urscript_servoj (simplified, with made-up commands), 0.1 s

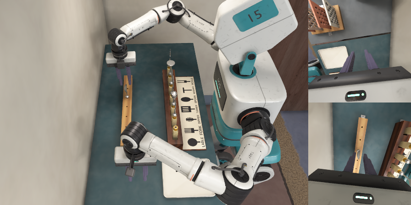R joints 119 23 -119 69 -57 88 -53, 543 -178 140, -6 0 -100, -100 0 6, 30. L joints 126 53 -113 88 -69 97 -59, 480 339 179, 0 0 -100, 100 0 0, 40. Torso joints 256. Base. Camera 438 804 1106, -2 -66 -75, -100 3 0
right: servoj([2.0762, 0.4047, -2.0800, 1.2019, -0.9974, 1.5345, -0.9170])
right: rq_move(195)
left: servoj([2.2013, 0.9288, -1.9771, 1.5300, -1.2116, 1.6964, -1.0269])
left: rq_move(176)
set_torso([0.256])
set_base([0.000, 0.000, 0.0000])

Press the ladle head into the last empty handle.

right: servoj([2.0552, 0.4112, -2.0846, 1.2192, -1.0115, 1.5070, -0.9093])
left: servoj([2.2003, 0.9272, -1.9771, 1.5283, -1.2114, 1.6964, -1.0272])
set_base([0.000, 0.000, -0.0001])
